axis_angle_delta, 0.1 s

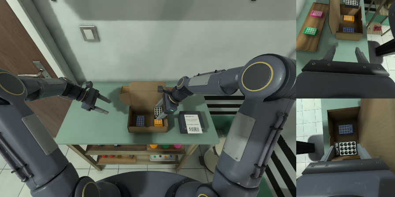R 464 -57 120, 0 50 -87, 100 0 0, 74. L 484 222 136, 0 -73 -69, -100 0 0, 64. Base. Head 0 50. Camera 50 1 725, 64 0 -77, 0 -100 0

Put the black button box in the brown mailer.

right position: 0.4 4.1 -2.1; rotation: 0.94 -0.10 -0.34 0.2; gripper: 7.2
left position: 3.8 0.2 0.7; rotation: -1.00 0.01 0.03 8.9
base: 0.0 0.0 0.0
